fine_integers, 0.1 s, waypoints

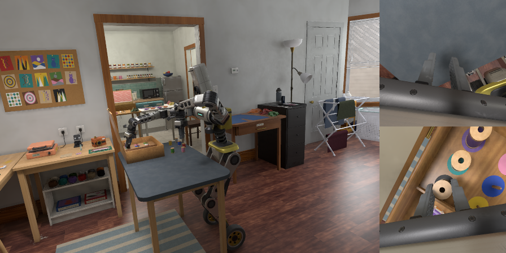R 652 -328 894, 28 -25 -93, -68 -73 -1, 29. L 326 144 1012, 0 0 -100, -68 -74 0, 26. Base. Camera 817 1611 1416, -35 -91 -21, -93 37 -7
65196,-32831,89363,27491,-10871,5415,2943,32588,14424,101154,29233,-11424,72,2556,0,0,0

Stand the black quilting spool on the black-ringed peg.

65184,-32819,88562,27493,-10870,5414,2022,32622,14365,101153,29233,-11425,72,2556,52,1,-6
